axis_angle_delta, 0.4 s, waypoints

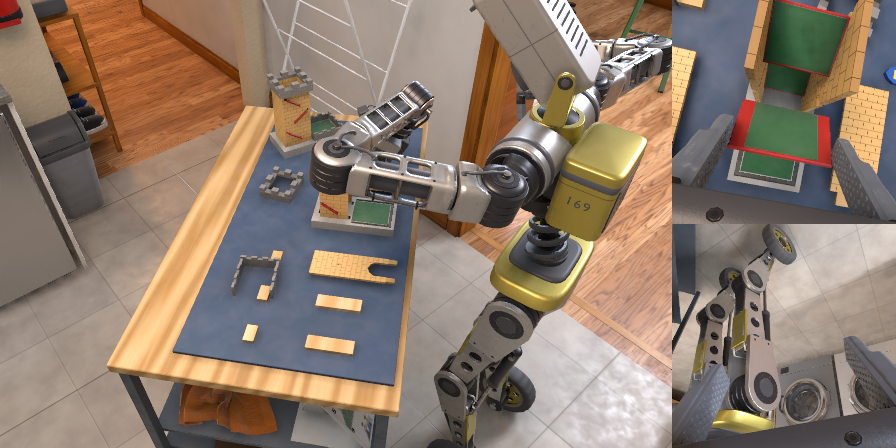R 188 -432 84, -35 35 -87, -51 -85 -14, 95. L 394 125 182, 40 21 -89, 46 -89 0, 81. Base. Camera -192 1007 1001, 44 -57 -69, -79 -61 0

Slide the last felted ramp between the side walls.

right position: 0.0 0.0 0.0
left position: 1.3 0.8 -1.0; gripper: 7.1
base: 0.0 0.0 0.0
